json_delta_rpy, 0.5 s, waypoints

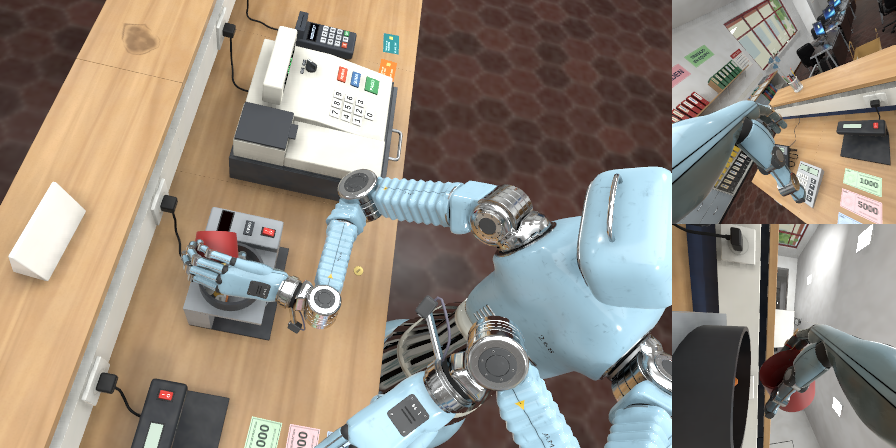R 491 -472 241, -20 -85 -49, 85 -40 34, 93, tips 16 33 129, 25 142 127, 6 142 127, -11 142 122, -27 136 106. L 522 -54 508, 0 0 -100, -100 0 0, 108, tips 16 -23 126, 25 -155 127, 7 -155 127, -11 -156 122, -28 -156 103. Camera 665 -100 1256, -38 -26 -89, -80 58 16

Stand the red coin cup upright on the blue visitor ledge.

{"right": {"position": {"x": 3.7, "y": -23.9, "z": 47.1}, "rotation": {"roll": 18.3, "pitch": -20.5, "yaw": -8.3}, "grip": 0.72, "thumb": {"thumb_x": -0.1, "thumb_y": 10.6, "thumb_z": 1.4}, "index": {"index_x": -0.8, "index_y": -10.6, "index_z": 1.5}, "middle": {"middle_x": 0.0, "middle_y": -6.9, "middle_z": 0.6}, "ring": {"ring_x": -0.5, "ring_y": -2.0, "ring_z": 0.5}, "little": {"little_x": 0.0, "little_y": 0.6, "little_z": 0.2}}, "left": {"position": {"x": -0.2, "y": 0.1, "z": 0.1}}}
